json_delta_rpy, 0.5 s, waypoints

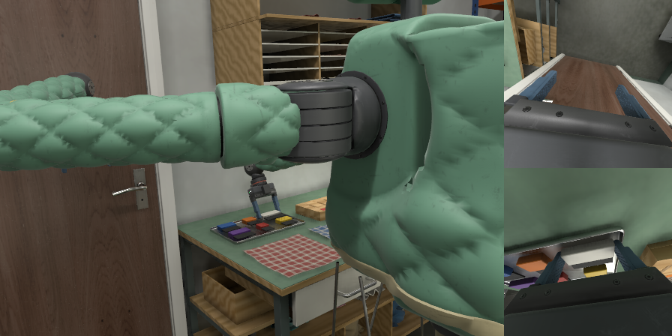R 916 -256 821, -43 0 -90, 0 -100 0, 89. L 755 467 1159, 0 0 -100, 0 100 0, 110. Base. Camera -430 707 1346, 82 -54 -19, -56 -83 -6

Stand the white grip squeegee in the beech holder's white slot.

{"right": {"position": {"x": -12.1, "y": -4.5, "z": 54.9}, "rotation": {"roll": -3.7, "pitch": -3.9, "yaw": -3.6}, "grip": 0.72}, "left": {"position": {"x": -0.2, "y": -0.2, "z": 0.1}, "rotation": {"roll": 0.1, "pitch": -0.1, "yaw": 0.0}}, "base": {"forward": 0.1, "left": 0.2, "turn_left": 0.0}}
